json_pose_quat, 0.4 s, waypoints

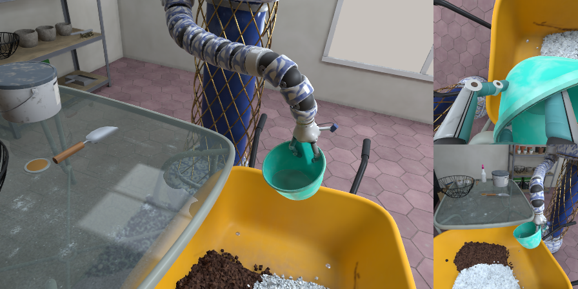R 381 632 835, -27 24 -93, 94 -15 -31, 29, tips 0 -1 137, 28 18 145, -28 18 145. Camera 1351 781 1474, -72 -40 -57, -53 85 7
{"arm": {"position": [0.381, 0.632, 0.835], "rotation": [0.182, -0.759, -0.625, 0.028], "gripper": 0.029, "thumb": [0.000, -0.001, 0.137], "index": [0.028, 0.018, 0.145], "middle": [-0.028, 0.018, 0.145]}}

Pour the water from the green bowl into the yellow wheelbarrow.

{"arm": {"position": [0.381, 0.632, 0.784], "rotation": [0.177, -0.759, -0.626, 0.027], "gripper": 0.039, "thumb": [0.000, 0.012, 0.126], "index": [0.033, 0.010, 0.145], "middle": [-0.033, 0.011, 0.145]}}
